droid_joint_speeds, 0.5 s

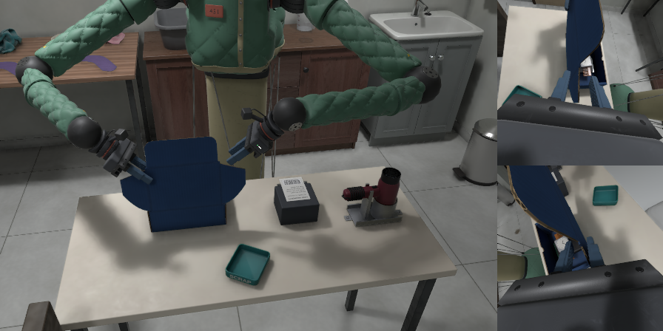R joints 47 52 -57 106 -77 59 -54, 730 -157 204, 0 77 -64, 100 -1 0, 26. L joints 56 50 -66 115 -84 56 -38, 680 78 254, 0 -73 -69, -100 0 0, 37. Torso joints 810. Base. Camera 1677 205 964, -80 -7 -60, -9 100 0

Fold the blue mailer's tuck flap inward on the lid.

[0.07, 0.04, -0.05, 0.02, -0.11, 0.09, 0.08, 0.77, 0.16, -0.10, -0.14, -0.19, -0.18, 0.23, 0.06, 0.76, 0.001, 0.000, 0.000, 0.002]
